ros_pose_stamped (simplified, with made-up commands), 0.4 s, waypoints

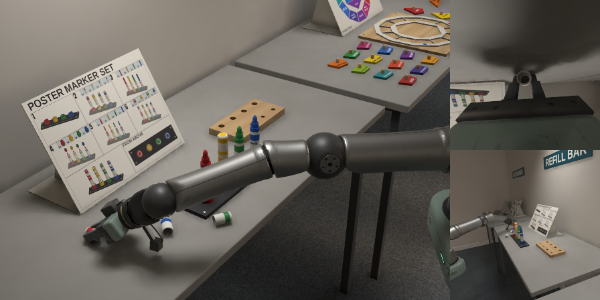R 933 99 798, 78 -23 -59, 28 96 0, 24. Base. Camera 529 1259 1712, 7 -86 -51, -100 -7 -1
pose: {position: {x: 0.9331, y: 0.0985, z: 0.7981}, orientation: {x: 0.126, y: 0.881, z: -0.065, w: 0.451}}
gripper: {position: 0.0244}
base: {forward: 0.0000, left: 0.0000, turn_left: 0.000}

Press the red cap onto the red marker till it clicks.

pose: {position: {x: 0.9243, y: 0.1011, z: 0.8223}, orientation: {x: 0.142, y: 0.883, z: -0.070, w: 0.441}}
gripper: {position: 0.0145}
base: {forward: -0.0001, left: 0.0000, turn_left: 0.000}
